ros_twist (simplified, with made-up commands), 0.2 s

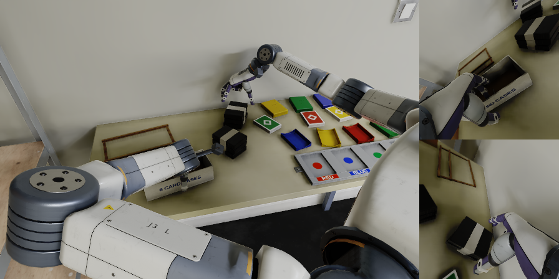R 742 -323 85, 0 0 -100, 86 52 0, 96, tips 15 -12 123, 24 106 124, 7 106 125, -10 40 66, -22 40 59. L 581 84 50, 5 -2 -100, -95 31 -6, 57, tips 15 -11 124, 24 -103 125, 6 -64 125, -10 -41 67, -21 -40 59. Base. Camera 69 378 671, 60 -49 -63, -65 -76 -3

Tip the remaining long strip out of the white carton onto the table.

right_twist: {linear: {x: 0.000, y: 0.000, z: 0.000}, angular: {x: 0.00, y: 0.00, z: 0.00}}
right_gripper: {position: 0.096}
right_thumb: {thumb_x: 0.000, thumb_y: 0.000, thumb_z: 0.000}
right_index: {index_x: 0.000, index_y: 0.000, index_z: 0.000}
right_middle: {middle_x: 0.000, middle_y: 0.000, middle_z: 0.000}
right_ring: {ring_x: 0.000, ring_y: 0.000, ring_z: 0.000}
right_little: {little_x: 0.000, little_y: 0.000, little_z: 0.000}
left_twist: {linear: {x: 0.000, y: 0.000, z: 0.000}, angular: {x: 0.00, y: 0.00, z: 0.00}}
left_gripper: {position: 0.055}
left_thumb: {thumb_x: 0.000, thumb_y: 0.000, thumb_z: 0.000}
left_index: {index_x: 0.000, index_y: 0.000, index_z: 0.000}
left_middle: {middle_x: 0.000, middle_y: 0.016, middle_z: 0.000}
left_ring: {ring_x: 0.000, ring_y: 0.000, ring_z: 0.000}
left_little: {little_x: 0.000, little_y: 0.000, little_z: 0.000}
cmd_vel: {linear: {x: 0.000, y: 0.000}, angular: {z: 0.00}}
